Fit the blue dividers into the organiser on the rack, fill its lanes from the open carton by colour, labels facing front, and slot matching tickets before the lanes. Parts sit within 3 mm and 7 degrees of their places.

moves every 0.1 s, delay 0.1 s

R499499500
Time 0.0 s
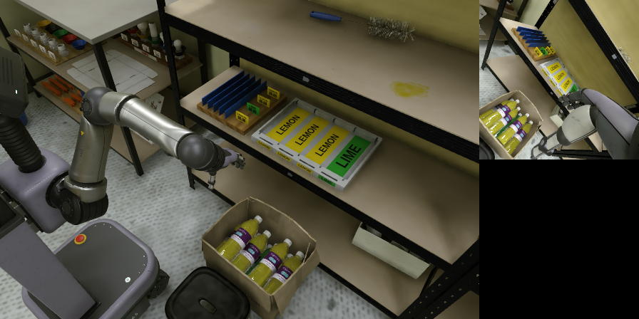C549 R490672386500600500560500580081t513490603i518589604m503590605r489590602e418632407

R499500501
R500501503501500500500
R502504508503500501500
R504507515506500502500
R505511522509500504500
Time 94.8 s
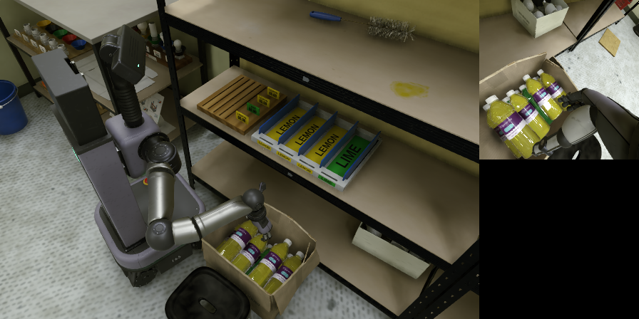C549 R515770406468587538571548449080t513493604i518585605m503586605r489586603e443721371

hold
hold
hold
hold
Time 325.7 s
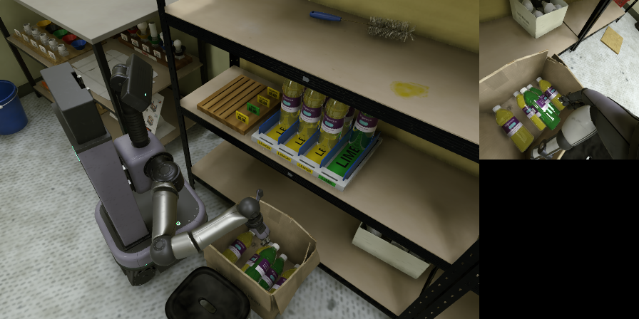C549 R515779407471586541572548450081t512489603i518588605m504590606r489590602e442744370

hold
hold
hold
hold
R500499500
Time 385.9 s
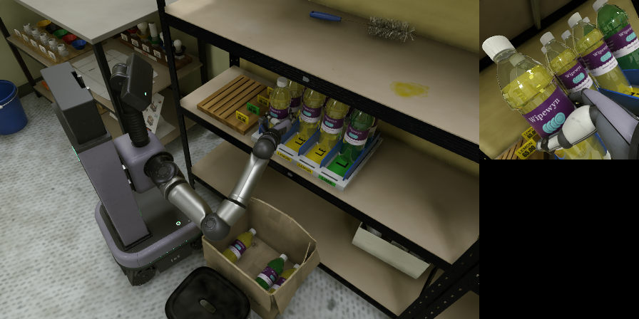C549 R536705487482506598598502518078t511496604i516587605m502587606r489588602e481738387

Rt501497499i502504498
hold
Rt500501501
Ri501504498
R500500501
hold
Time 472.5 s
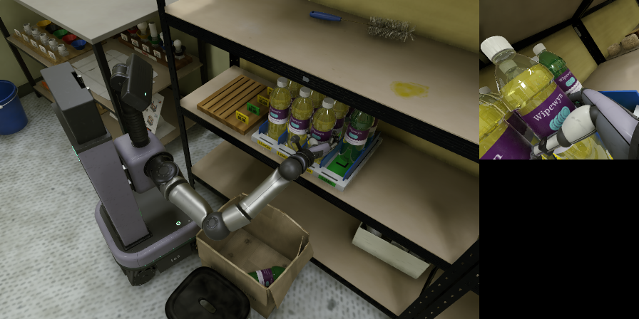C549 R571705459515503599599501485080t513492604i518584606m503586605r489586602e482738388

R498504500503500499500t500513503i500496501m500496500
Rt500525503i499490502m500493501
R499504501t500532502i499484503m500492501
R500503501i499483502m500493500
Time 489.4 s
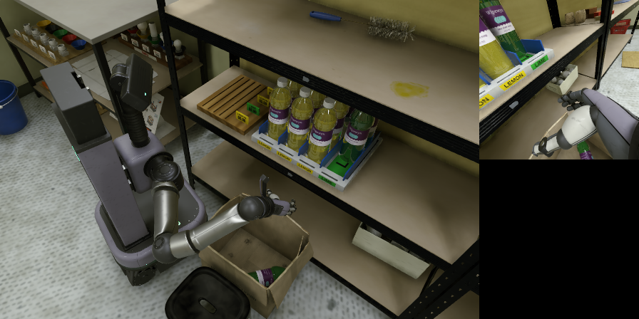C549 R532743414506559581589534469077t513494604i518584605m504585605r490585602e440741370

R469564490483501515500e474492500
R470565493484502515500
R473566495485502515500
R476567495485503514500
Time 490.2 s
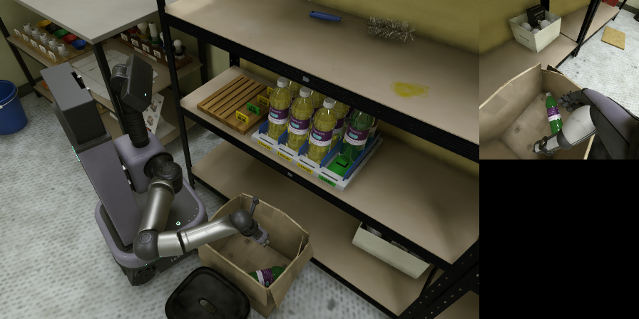C549 R516787408487581557573547450076t513495604i518584605m504584605r490584602e432735370

R497568497488507508500
R500567497489508507500
R504567497489508506500
R507566497490508506500
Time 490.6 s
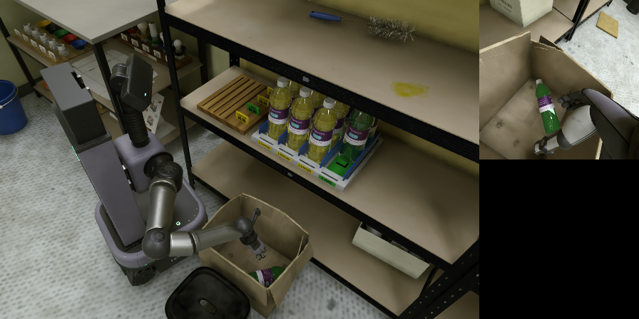C549 R514809407483586548564546439076t513495604i518584605m504584605r490584602e443735371

R509566497490509505500
R510566497490509505500
R510566497490509504500
R510564497490509504500
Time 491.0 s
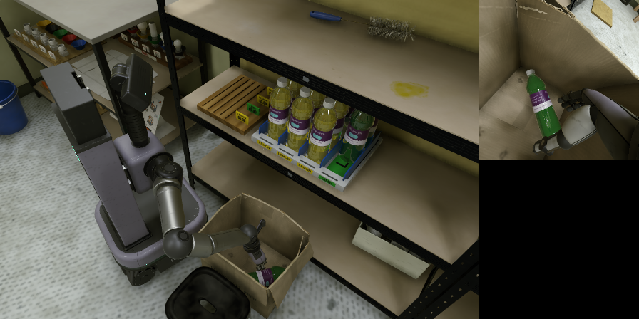C549 R517831406482590540555543428076t513495604i518584605m504584605r490584602e459740374

R509556497491508503500
R507544498493506503500
R505527498
hold
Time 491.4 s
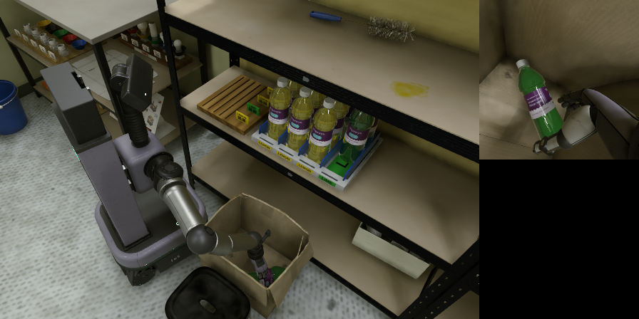C549 R520847405481592534547539421076t513495604i518584605m504584605r490584602e471744380

R501504500499501500500
R500500500
hold
hold
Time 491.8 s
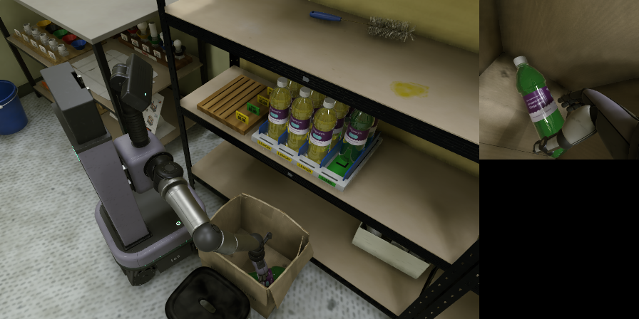C549 R520851404481593533545538419076t513495604i518584605m504584605r490584602e474745382

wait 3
R501499500
hold
hold
R500499500
hold
hold
R500508500
R500518501
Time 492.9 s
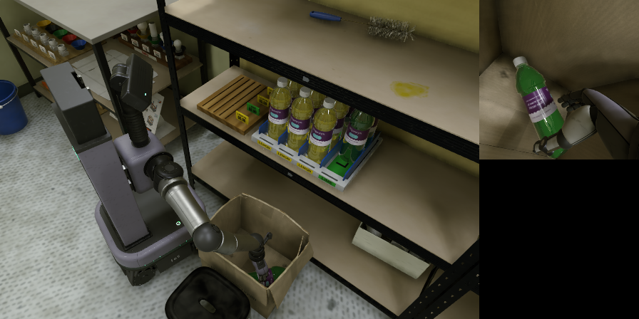C549 R521851404481593533545538419076t513495604i518584605m504584605r490584602e475745382

R500524501499499500500
R499523500
R500518500
R499513501500500499500
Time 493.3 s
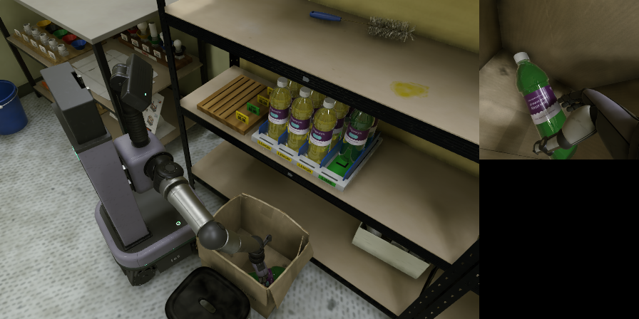C549 R521857405481593532546537419076t513495604i518584605m504584605r490584602e479747385

R498507508
R496501515
R494499522
R493497525
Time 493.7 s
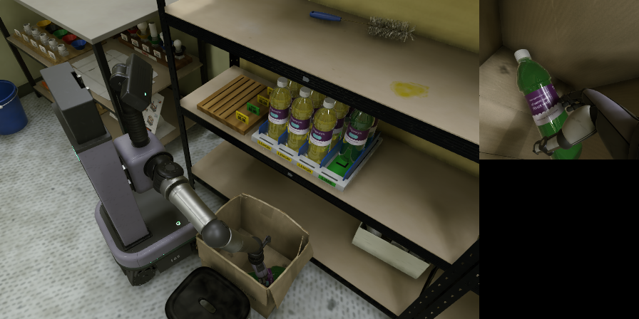C549 R520860406482593531546536419077t513495604i518585605m503586605r490584602e481748387

R493497526i500499501m500497501
R493498527m500497501
R493500526m500497501
R492501526i500499500
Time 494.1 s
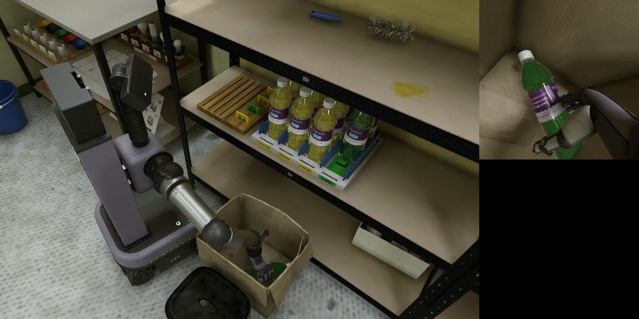C549 R518858414483593531547536419075t513495604i518583606m503582605r490584602e482749389

R492502526m500500501
R492503526
R492505526i500498500m500501500
R492505524m500502500
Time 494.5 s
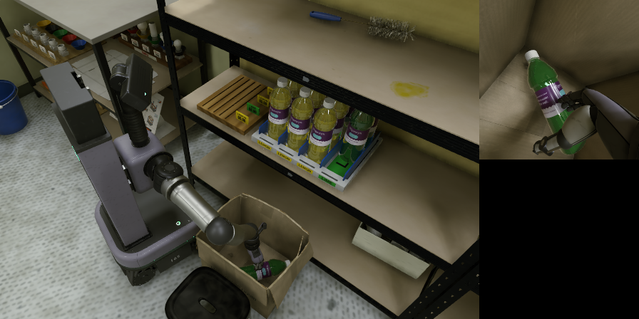C549 R516858422483593531547536419074t513495604i517583606m503581606r490584602e485750391

R493504519m500504500
R495502516i500501500
R496498510i500501500m501504499
R498492504500501500500t500498500i500503500m501506499r500502501
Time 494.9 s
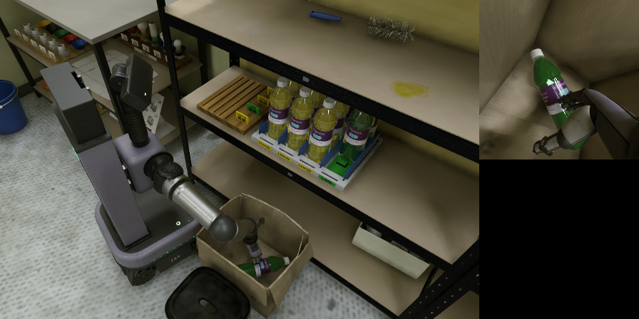C549 R515859428482593531547536419074t513495604i517583605m503582606r490584602e487750393

R501487495497504497500m501506499
R505484487494508495500m500502500
R507487480493511495500m499499500
R509493476494512496500
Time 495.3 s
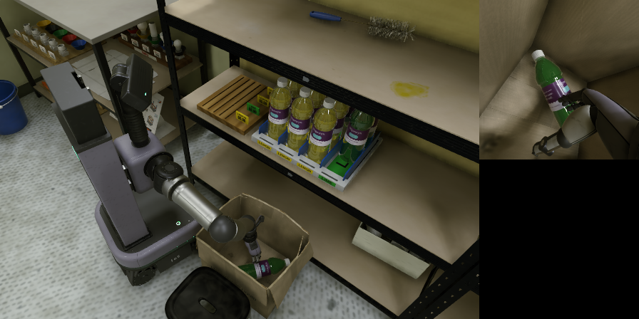C549 R515855426486595529543532416081t513493604i518586605m504587605r490586603e485749391

R509498474496513498500
R510502473497512500500
R510504472498512501500
R510505474499511501500
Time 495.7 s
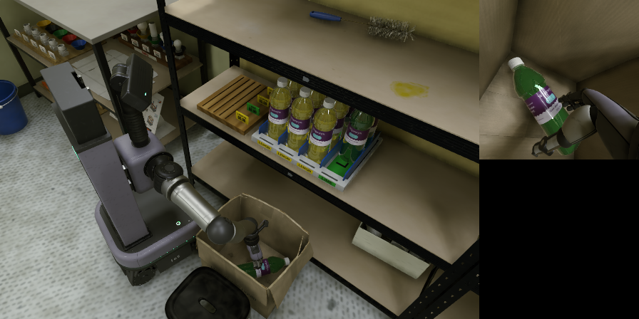C549 R519855418492596526532527409080t513493604i518586605m503586605r490586603e484749390

R507504481499508501500
hold
hold
hold
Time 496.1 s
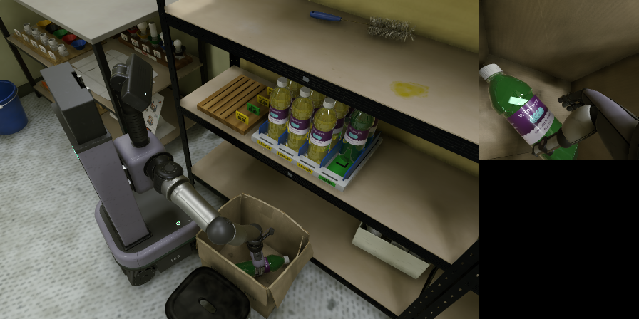C549 R521856412493596526524526407080t513493604i518586605m503586605r490586603e484749390

hold
R500510499507500501500
R500520499514500503500m500499500r500499499
R500529500517500504500
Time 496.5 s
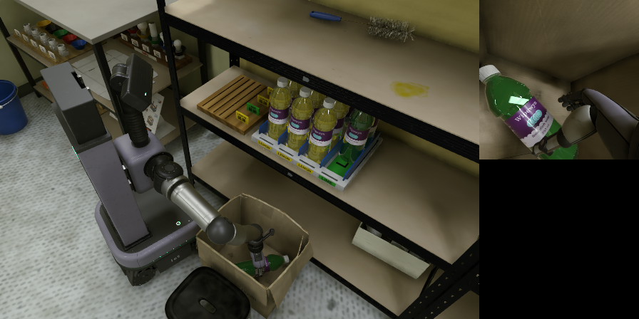C549 R521857412493596527523528407080t513493604i518586605m503586605r490586603e484749390

R500531503515500503500t500501500i500499500
R498529507510500502500e510515514
R498526509
R497522510
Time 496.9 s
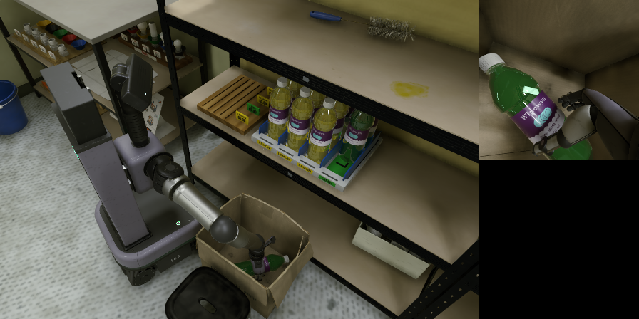C549 R520867414489590543522545413078t513494604i518585605m503585605r490585602e488754395

R497519509
R498512507
hold
hold
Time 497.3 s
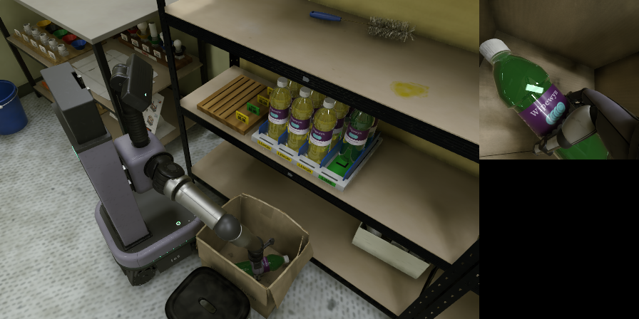C549 R520873416489589544522545414078t513494604i518585605m503585605r490585602e490757399

Rt500506500i500496500m500495500r500495500
R500500500t500512500i500488500m500488500r500488500
Rt500509502i500496501m500497501r500494500
R500500500t500519501i500492501m500497500r500497500
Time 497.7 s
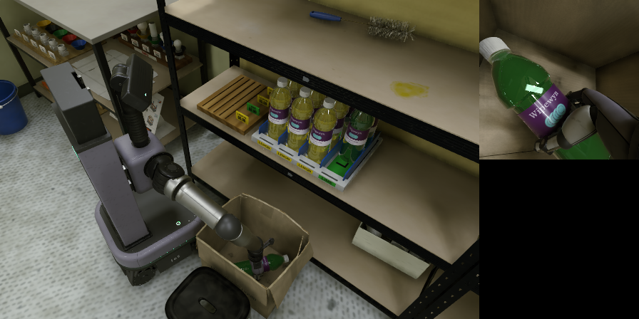C549 R520874417489589544522545414069t513498604i517580606m503580605r490580602e490757399

Rt501531499i500487501m500496500r500495501
Rt502533497i500484501m500493500
Rt502533496i500483500m500492500r500493501
Rt502531496m500492500
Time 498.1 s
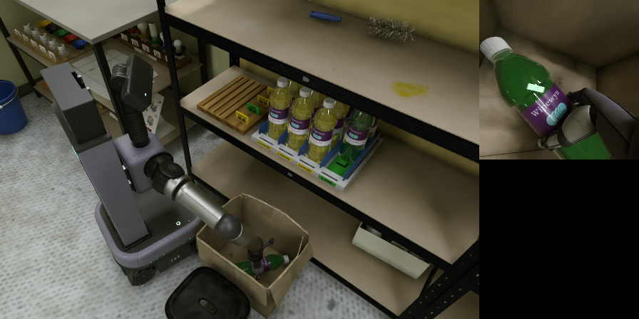C549 R520874417489589544522545414061t513504605i518577606m503578605r489579602e490757399

Ri499483499m500492499
Rt501528496
hold
hold
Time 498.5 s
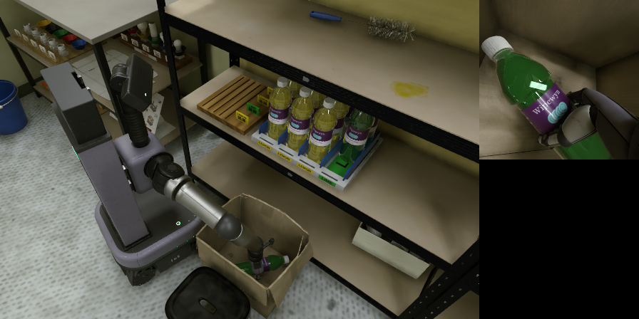C549 R520874417489589544522545414058t513506605i517576606m503576605r489578602e490757399

R500498499
R498490498500500499500
R497479496
R497463494502498497500
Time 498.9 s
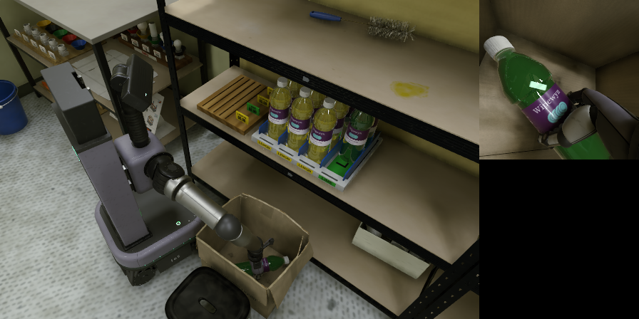C549 R519872416489589544522545414058t514507605i517577605m503577605r489578602e489756397

R497448493503497494500
R496435491505495492500
R496429491505494490500e446469452
R497426492505491489500t499526496i500482500m501492500r501494500e440472459
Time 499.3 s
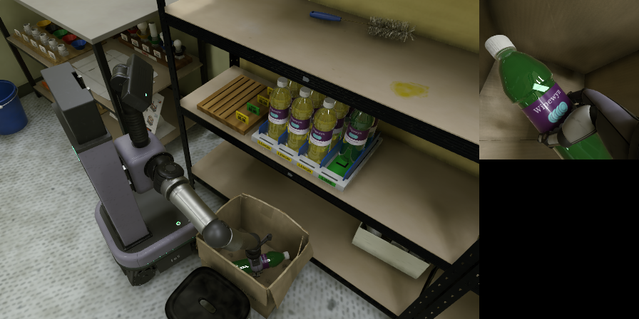C549 R518855414493588547529547417058t514507605i517577605m503577605r489578602e476746383

R498426493504489489500
R499426495503486489500
R500426497502483489500
R501427498501481490500
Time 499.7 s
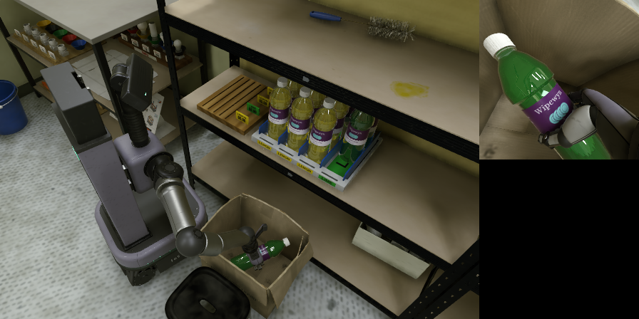C549 R518832412497586550546546424058t512507605i517577606m503578606r490579602e457738374

R502427498500480492500
R503427497497479495500
R504427495495479498500
R504428493492479501500
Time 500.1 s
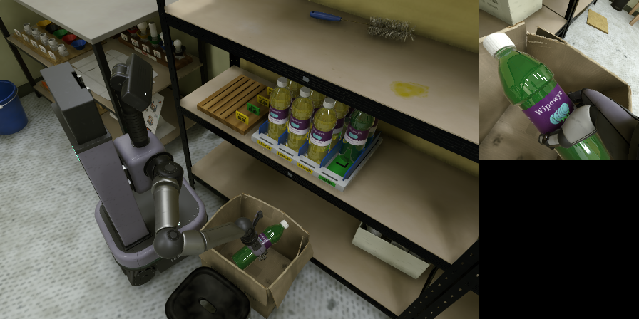C549 R518812411494587548563541434058t512507605i517577606m503578606r490579602e447734371

R505432492491480503500
R503449494493485503500e497493501
Re500495501
hold
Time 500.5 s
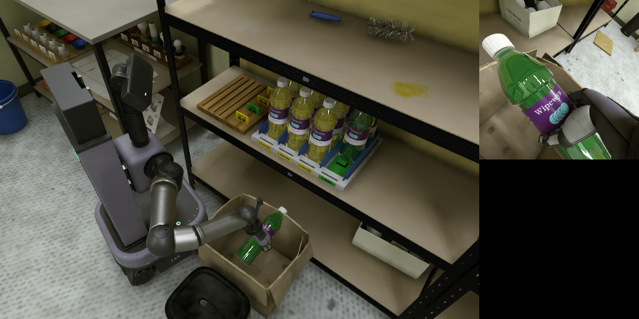C549 R519793409483591539574538445058t512507605i517577606m503578606r490579602e442731371

hold
hold
hold
R504486500503499498500
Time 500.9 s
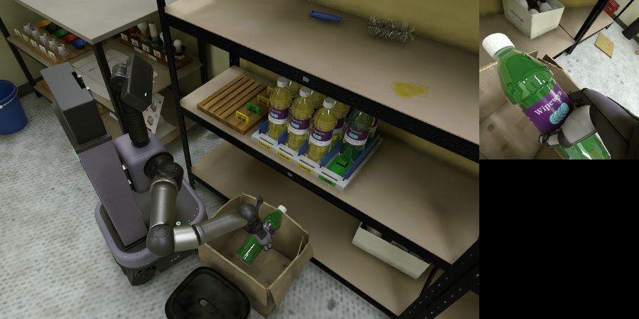C549 R519792408481591538575538446058t512507605i517577606m503578606r490579602e442730371

R509474499506498495500
R516456497511496491500
R521444497515495488500t502526496m500491499
R524435496517494486500e494512498
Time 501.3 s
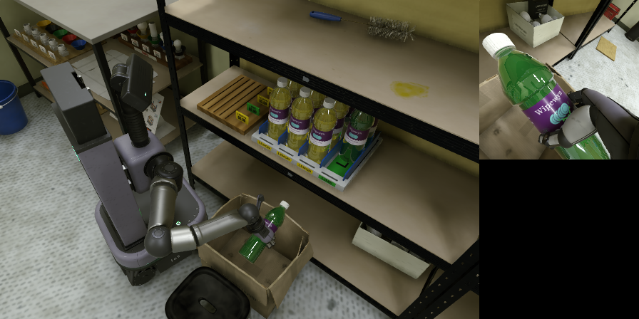C549 R523782408487588546579537452058t512507605i517577606m503578606r490579602e440733371

R525431496519494485500e501512499
R526429496519494485500e506513499
R527430498519494485500e514513500
R529430501519495485500e523509502
